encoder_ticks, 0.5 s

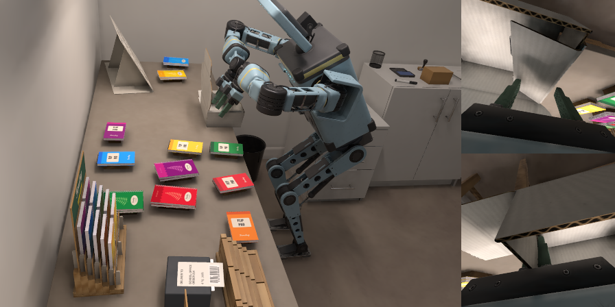R joints 135 33 -106 126 -119 79 -83, 496 -110 23, 50 0 -87, -1 100 0, 3. L joints 133 30 -95 124 65 -89 97, 501 91 75, 53 2 -85, -4 100 0, 68. Torso joints 311. Base. Camera 807 1685 882, -19 -82 -53, -98 17 10
3579,2425,840,3481,699,2943,1107,3,3561,2393,966,3458,2790,1038,3149,68,311,0,0,2048

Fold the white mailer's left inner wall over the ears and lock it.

3572,2421,823,3484,673,2932,1118,0,3531,2403,923,3467,2735,1065,3165,38,314,0,0,2048
